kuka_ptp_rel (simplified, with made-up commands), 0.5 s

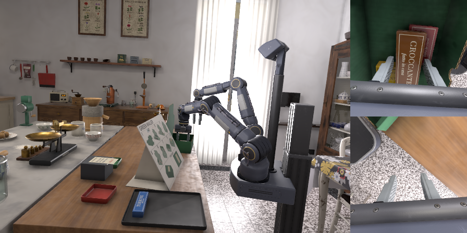R joints -7 21 -31 79 -8 75 -80, 463 -404 147, 0 1 -100, 86 -51 0, 45. L joints -36 68 11 49 -26 78 -33, 511 -164 44, 0 1 -100, -99 -12 0, 57. Torso joints 460. Base. Camera 158 1449 463, 25 -96 -15, -96 -26 6

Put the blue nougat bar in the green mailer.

L: PTP_REL {A1 -0.81, A2 -4.14, A3 0.44, A4 -2.19, A5 0.79, A6 6.20, A7 -1.18}
